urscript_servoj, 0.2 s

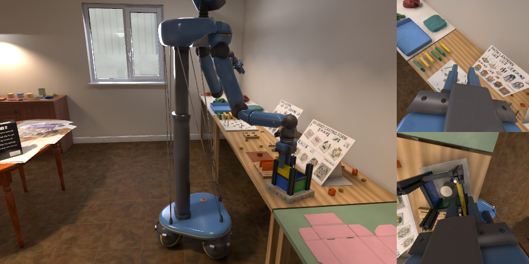R joints 64 24 73 0 -98 11, 297 -669 966, 0 0 -100, -97 -24 0, 26. L joints 30 20 142 0 -112 0, 481 448 1315, 66 38 -65, 50 -87 0, 26. Torso joints 834. Base. Camera -366 -1728 1523, 20 93 -31, 98 -21 1
servoj([1.1257, 0.4261, 1.2789, 0.0034, -1.7053, 0.1986]) # right
rq_move(184) # right
servoj([0.5262, 0.3492, 2.4726, 0.0031, -1.9567, 0.0001]) # left
rq_move(185) # left
set_torso([0.834])
set_base([0.000, 0.000, 0.0000])

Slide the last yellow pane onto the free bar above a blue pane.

servoj([1.1255, 0.4288, 1.3364, 0.0035, -1.7653, 0.1990]) # right
set_base([0.000, 0.000, 0.0001])
